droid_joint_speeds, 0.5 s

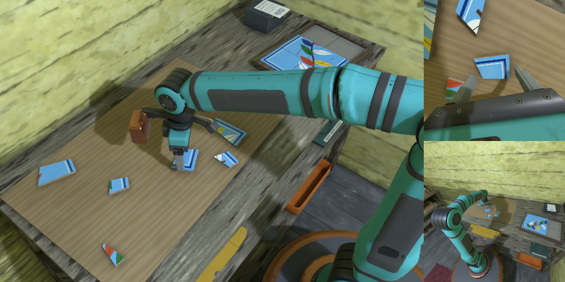R joints -17 -3 116 0 67 -24, 574 161 43, 0 0 -100, -66 75 0, 85. Camera 51 563 856, 47 -46 -76, -70 -72 0

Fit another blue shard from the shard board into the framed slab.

[0.00, 0.01, 0.03, 0.00, -0.04, 0.00, 0.23]
